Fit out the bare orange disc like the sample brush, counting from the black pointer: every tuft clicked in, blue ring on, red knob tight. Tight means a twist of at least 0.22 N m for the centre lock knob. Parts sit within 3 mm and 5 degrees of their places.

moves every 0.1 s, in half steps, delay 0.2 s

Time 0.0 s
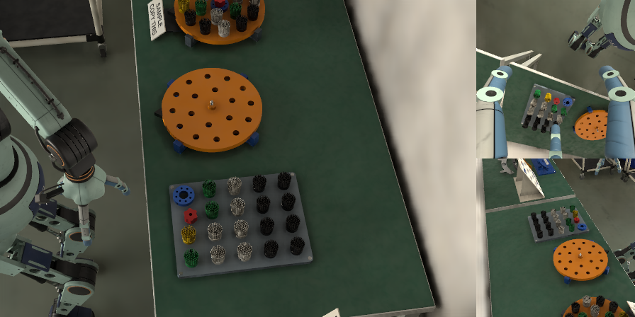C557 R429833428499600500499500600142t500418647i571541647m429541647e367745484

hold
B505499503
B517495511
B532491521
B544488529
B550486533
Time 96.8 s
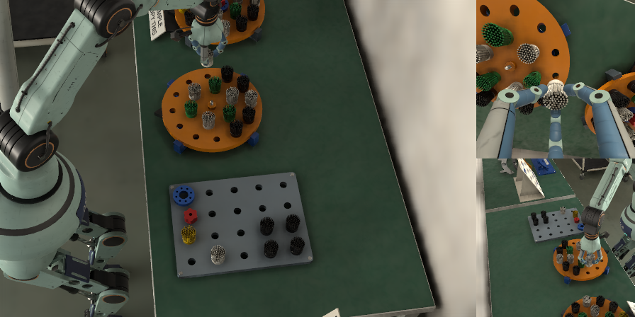C557 R486876575500600500512500599028t500478645i519511646m481511646e434772518

hold
hold
R502526500
R504550500
R504554500
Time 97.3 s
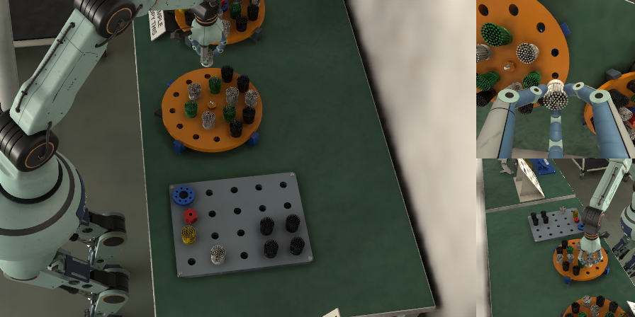C557 R487877575500600500512500599029t500478645i520511646m481511646e435773518

R502546500m526487484
R500534500
R498528500
R498524500
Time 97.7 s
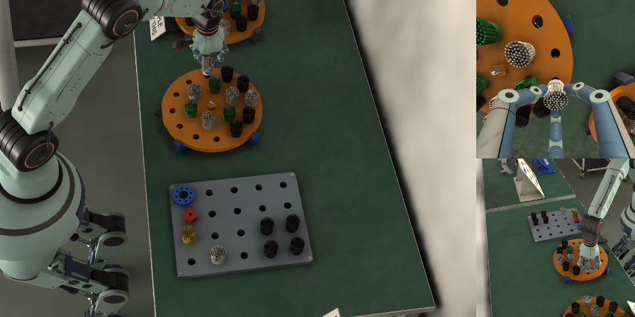C557 R487888575500600500512500599029t500478645i520511646m481511646e438777521

R500528500500498500500t500520490i474484484m527486484
R502534500t500523488i470484480m529483481
R502540500t500526486i466483477m530482479
Rt500527485i464483475m529481478
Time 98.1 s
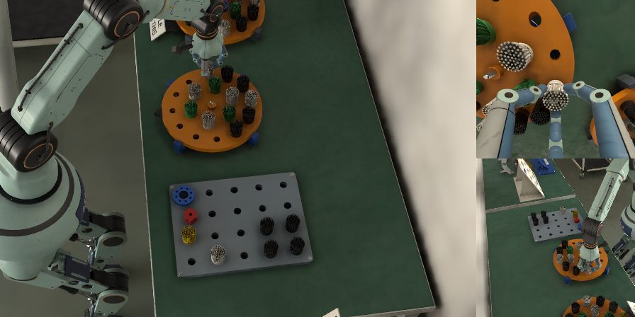C557 R487891575500600501511499599027t500477645i521509645m484510643e438778522

R502512500
Ri465483476
hold
hold
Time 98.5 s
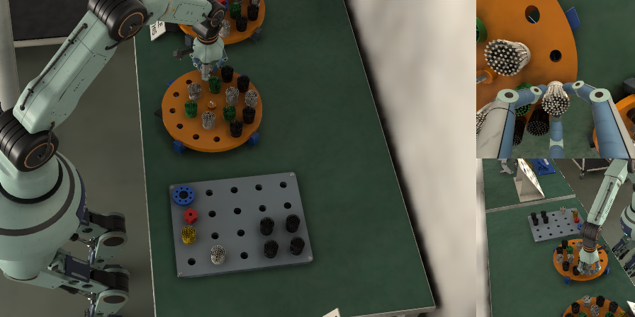C557 R487895575500600500511500599025t500478645i521509645m486510643e439780522

R500510500
R500514500
R500516500
R500518500
R500518500
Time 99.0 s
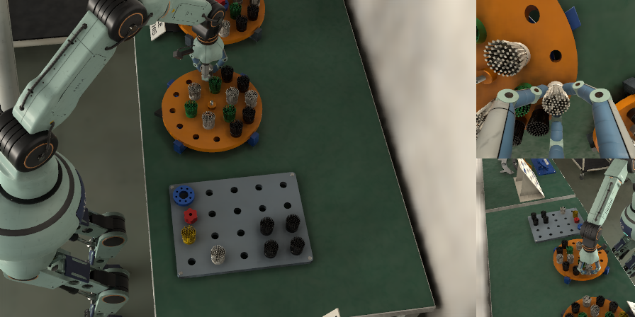C557 R487895575500600500511500599025t500478644i521509645m486511643e439780523

hold
hold
R500508500t500514494i481491491m516489491
R500500500t500499500i499500500m501500500
R500500500t500498500i501501500m499501500
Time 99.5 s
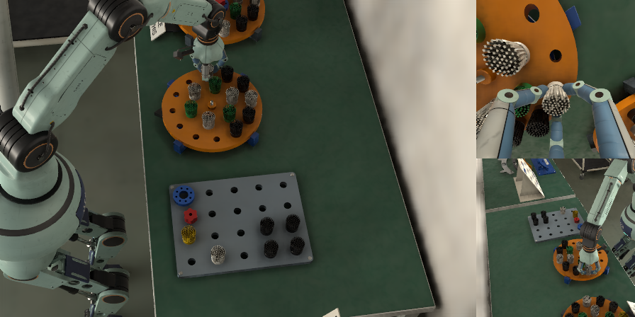C557 R487895575500600500511500599026t500478644i521509644m486511644e440780523

R498496500t500496500i503502500m497502500
R498470500t500493500i505504500m491504500
R500442496t500491501i506505501m488505501
R510424479500502500500t500494502m489504502
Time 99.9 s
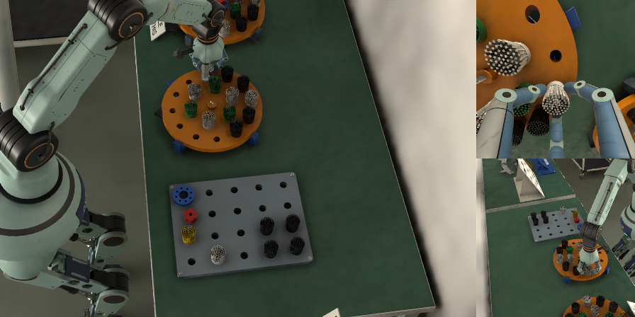C557 R487893575500600500511500599035t500473645i524511645m482513644e439779522

R521426458m494502502
R533450433500504500500i501502501m498500501
R543480414500506500500
R548496405498506500500
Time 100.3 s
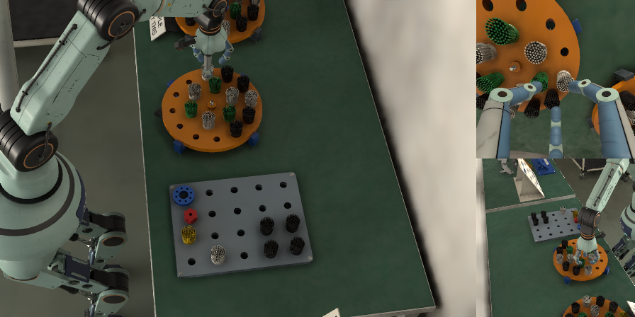C557 R491878566500600500513500599050t500467647i529515646m472517646e436771514

R548500405498506500500
R546500406500506500500
R546500404500506500500
R546500404498504500500
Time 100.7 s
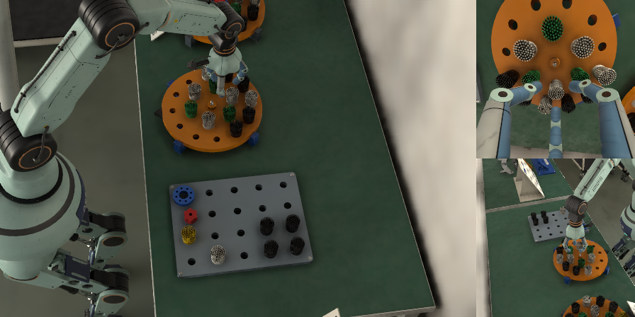C557 R502878545500600501517499598050t500467647i529516647m472517646e439769504

R546500406498504500500
R548500407498506500500
R548500407498506500500
R548500405498506498500
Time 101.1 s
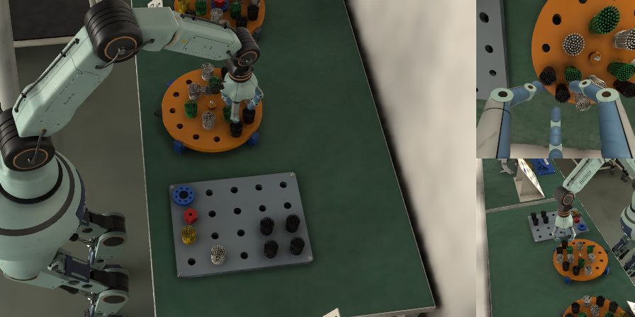C557 R512877524499600500521500598050t500467647i529516647m472517646e442769496

R546502406498506498500
R548500405498506500500
R548500405500506500500
R548500407500506500500
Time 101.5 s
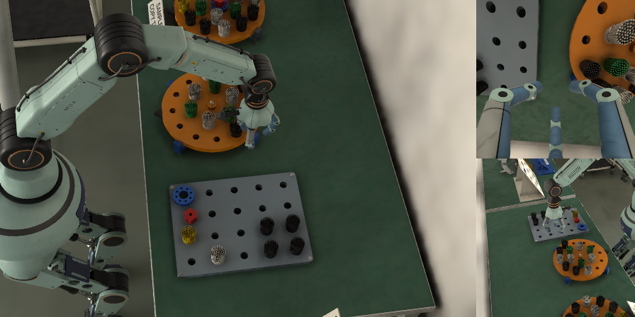C557 R523877503500600500525500597050t500467647i529516647m472517646e447771488

R548500405498506498500
R548500407498504498500
R548500407498504500500
R548500405498506500500
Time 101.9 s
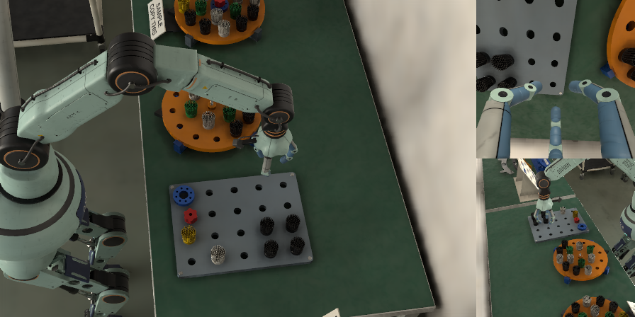C557 R533877482500600500529500596050t500467647i529516647m472517646e454777479

R548504407500506500500
R543520414500506498500
R538538426498504498500
R523546454
